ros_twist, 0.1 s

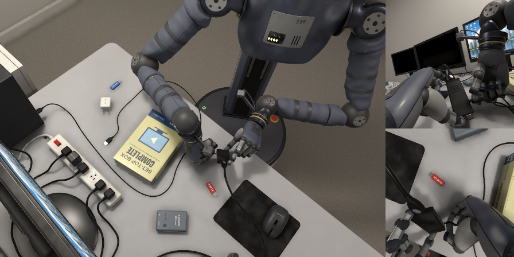R 417 -155 36, -40 68 -62, 54 -38 -76, 0, tips 17 37 106, 19 54 109, 7 45 62, -10 43 56, -22 42 50. L 431 -105 65, 60 -53 -60, -73 -6 -68, 61, tips 15 4 125, 14 -97 125, 7 -45 63, -10 -43 56, -22 -42 51. Base. Camera 880 -230 1028, -48 0 -88, -14 99 7

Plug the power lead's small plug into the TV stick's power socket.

right_twist: {linear: {x: 0.001, y: 0.005, z: 0.008}, angular: {x: -0.10, y: 0.00, z: -0.14}}
right_gripper: {position: 0.000}
right_thumb: {thumb_x: 0.000, thumb_y: 0.000, thumb_z: 0.000}
right_index: {index_x: 0.000, index_y: 0.000, index_z: 0.000}
right_middle: {middle_x: 0.000, middle_y: 0.000, middle_z: 0.000}
right_ring: {ring_x: 0.000, ring_y: 0.000, ring_z: 0.000}
right_little: {little_x: 0.000, little_y: 0.000, little_z: 0.000}
left_twist: {linear: {x: 0.000, y: 0.000, z: 0.000}, angular: {x: 0.00, y: 0.00, z: 0.00}}
left_gripper: {position: 0.046}
left_thumb: {thumb_x: 0.000, thumb_y: 0.000, thumb_z: 0.000}
left_index: {index_x: 0.000, index_y: 0.000, index_z: 0.000}
left_middle: {middle_x: 0.000, middle_y: 0.000, middle_z: 0.000}
left_ring: {ring_x: 0.000, ring_y: 0.000, ring_z: 0.000}
left_little: {little_x: 0.000, little_y: 0.000, little_z: 0.000}
cmd_vel: {linear: {x: 0.000, y: 0.000}, angular: {z: 0.00}}
